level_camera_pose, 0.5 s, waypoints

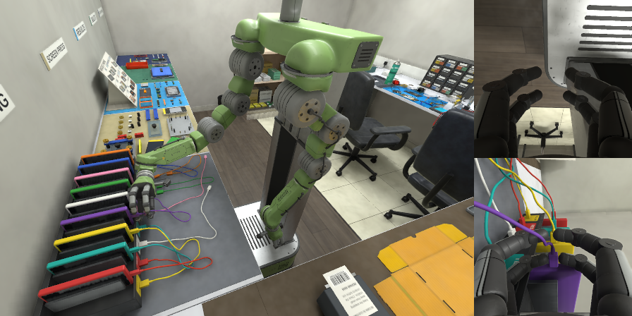R -274 567 403, 25 1 -97, 0 -100 -2, 5, tips 18 -13 135, 18 8 134, -18 14 134, -18 -15 134. L 246 1033 600, 25 96 9, -35 0 94, 30, tips 18 23 147, 18 -23 147, -18 -23 147, -18 23 147. Base. Camera 1495, 3 63 78, 100 -4 0
R432642351525501403500400498005t500500500i500500500m500500500r500500500 L561758400525596509465500594030t500500500i500500500m500500500r500500500 B500500500

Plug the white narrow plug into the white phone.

R432642351525502403499400498073t500469510i500537511m500529511r500471511 Lt500500499r500500501
